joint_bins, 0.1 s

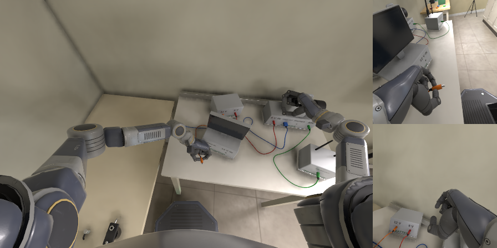R joints 87 44 -65 73 110 -54 -50, 538 -423 289, 49 50 -71, 82 0 57, 12, tips 17 28 106, 18 66 108, 7 44 74, -10 40 66, -21 39 59. L joints 18 54 -104 72 92 -43 -19, 357 -74 79, -41 -3 -91, -31 95 11, 0, tips 18 -35 106, 20 -56 108, 6 -45 63, -10 -42 56, -22 -42 50. Torso joints 779. Base. Head 0 56. Camera 105 -2 778, 56 0 -83, 0 -100 0

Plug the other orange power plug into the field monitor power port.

128 128 128 128 128 128 128 31 128 128 128 128 128 128 128 128 128 128 128 128 128 128 128 128 129 124 132 114 135 156 0 128 128 128 128 128 128 128 128 128 128 128 128 128 128 128 128 128 128 128 128 128
